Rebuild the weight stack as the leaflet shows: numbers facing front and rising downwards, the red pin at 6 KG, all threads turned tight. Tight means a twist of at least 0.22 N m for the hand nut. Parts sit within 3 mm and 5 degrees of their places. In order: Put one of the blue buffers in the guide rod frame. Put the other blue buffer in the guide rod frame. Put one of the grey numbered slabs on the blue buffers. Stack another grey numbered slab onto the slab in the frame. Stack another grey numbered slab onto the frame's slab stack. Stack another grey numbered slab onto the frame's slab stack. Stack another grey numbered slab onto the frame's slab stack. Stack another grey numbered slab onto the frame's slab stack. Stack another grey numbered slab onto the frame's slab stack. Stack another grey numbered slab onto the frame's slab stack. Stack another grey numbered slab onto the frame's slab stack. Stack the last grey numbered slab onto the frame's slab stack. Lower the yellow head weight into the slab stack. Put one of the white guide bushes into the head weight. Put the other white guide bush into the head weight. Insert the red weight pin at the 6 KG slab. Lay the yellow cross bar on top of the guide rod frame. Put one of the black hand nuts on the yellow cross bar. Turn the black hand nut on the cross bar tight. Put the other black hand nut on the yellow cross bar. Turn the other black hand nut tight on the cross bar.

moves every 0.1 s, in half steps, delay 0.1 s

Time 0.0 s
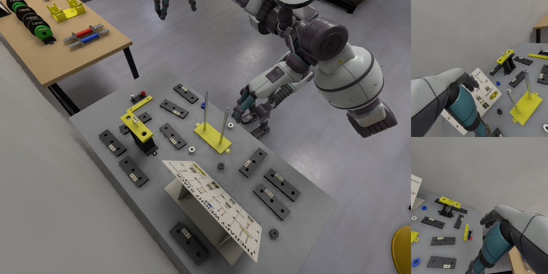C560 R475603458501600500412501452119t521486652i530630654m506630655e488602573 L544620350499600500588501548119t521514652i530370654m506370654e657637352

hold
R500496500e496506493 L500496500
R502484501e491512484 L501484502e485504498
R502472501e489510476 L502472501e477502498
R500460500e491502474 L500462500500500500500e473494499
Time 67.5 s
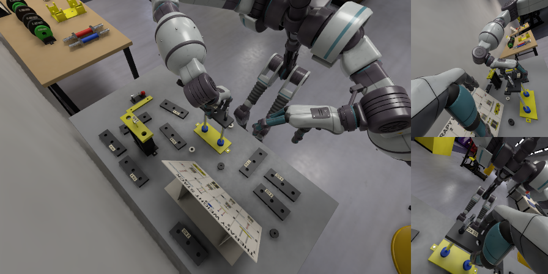C560 R517663376501600501570499572050t522521653i531591655m506591655e463576452 L559622325469595503595531490119t521514652i530370654m506370654e694641325

R501578502e496542485
R501578502e496544485
R501576502e498538486
R501574502e500542484
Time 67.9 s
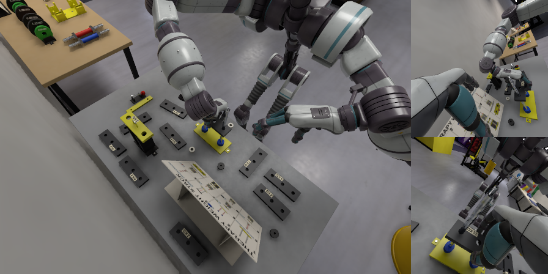C560 R517681376502600501570498572050t522521653i531591655m506591655e462585449 L559622325469595503595531490119t521514652i530370654m506370654e694641325

R501574502e500546484
R501564502e501536487
R501554502e501532489
R501542502e502524491
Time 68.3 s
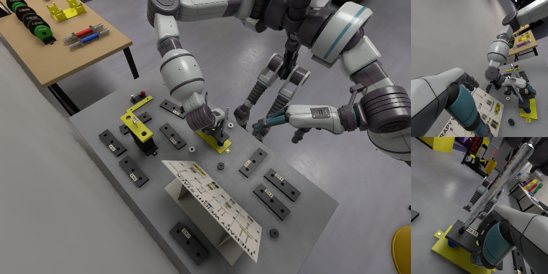C560 R517697376502600500570498572050t522521653i531591655m506591655e461595446 L559622325469595503595531490119t521514652i530370654m506370654e694641325

R501532502e502516493
R500522500e501512496
R501514502e501510496
R501506502e500502500
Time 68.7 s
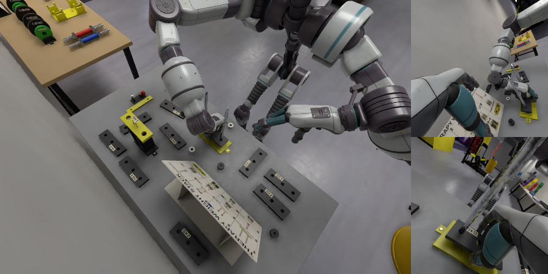C560 R517705376502600500570499572050t522521653i531591655m506591655e462600444 L559622325469595503595531490119t521514652i530370654m506370654e694641325

Re500500500
hold
hold
hold
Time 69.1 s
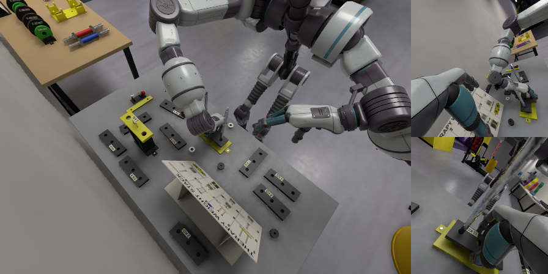C560 R517706376502600500570499572050t522521653i531591655m506591655e462600444 L560622326469595503595531490119t521514652i530370654m506370654e694641325

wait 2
R501504502t501520497i499488498m500493499
Rt500501500i500499500m500499500
Rt500499500i500501500m500501500
hold
Rt500501500i500501500m500501500
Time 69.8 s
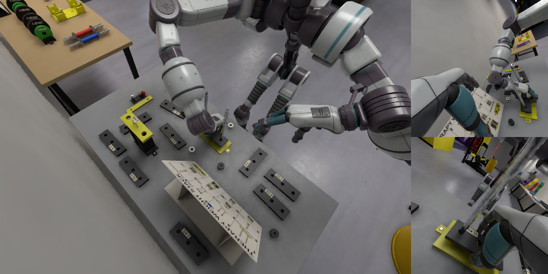C560 R517706377502600500570499572053t522518653i530592655m506592655e462601444 L560622326469595503595531490119t521514652i530370654m506370654e694641325

Rt501500500i500501500m500502500
Rt500497500i500505500m500506500
Rt500495500i500509500m500508500
Rt499495500m500507500
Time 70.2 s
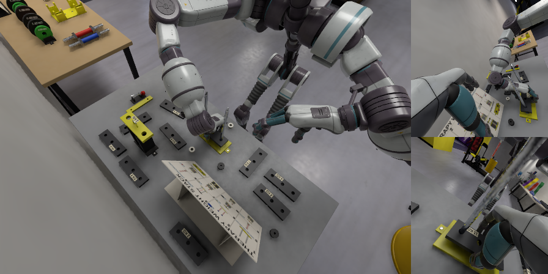C560 R517706377502600500570499572057t522517653i531594655m506595655e462601444 L559622326469595503595531490119t521514652i530370654m506370654e694641325

Rt499498500i499504500
Rt500501500
hold
R499484498t500501500e501486502
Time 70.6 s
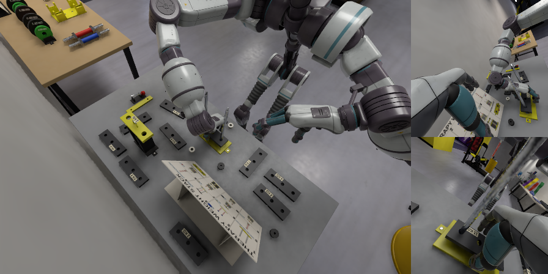C560 R517706377502600500570499572067t522514653i530601655m506602655e462601444 L559622326469595503595531490119t521514652i530370654m506370654e694641325

R499458498e500472506
R500426500e498454515
R501402502499500498500e497446519
R500384500e498438523
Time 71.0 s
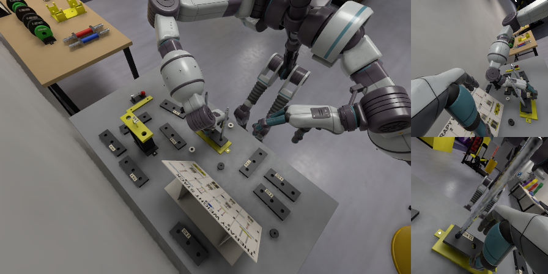C560 R517695376502600500570499572067t522514653i530601655m506602655e462595446 L559622325469595503595531490119t521514652i530370654m506370654e694641326

R500378500e503436520
R499378498e506432521
R502390501e507446517
R502406499e506456515
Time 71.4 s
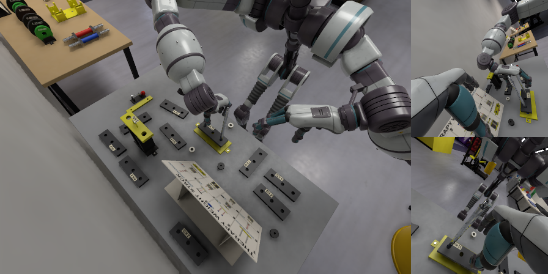C560 R517669377502600499570499572067t522514653i530601655m506602655e462581451 L560622326469595503595531490119t521514652i530370654m506370654e694641325

R500430500e507468509
R499458498
R500486500
hold
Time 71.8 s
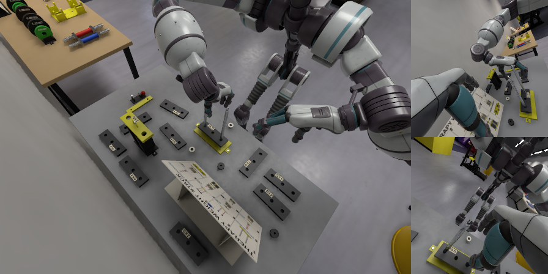C560 R517656377502600500570499572067t522514653i530601655m506602655e463574454 L560622326469595503595531490119t521514652i530370654m506370654e694641325

hold
hold
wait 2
R499502498
hold
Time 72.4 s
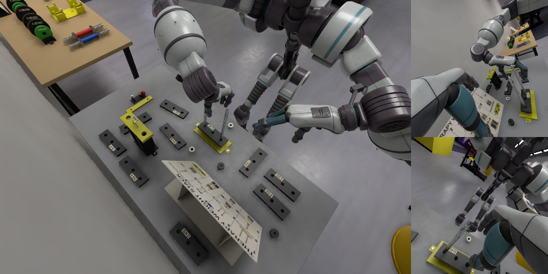C560 R517656377502600500570498572067t522514653i530601655m506602655e463574454 L560622326469595503595531490119t521514652i530370654m506370654e694641325

hold
hold
Rt505503501i500504500
Rt537522498i502523497m500514501
Rt563550483i504549486m499542499
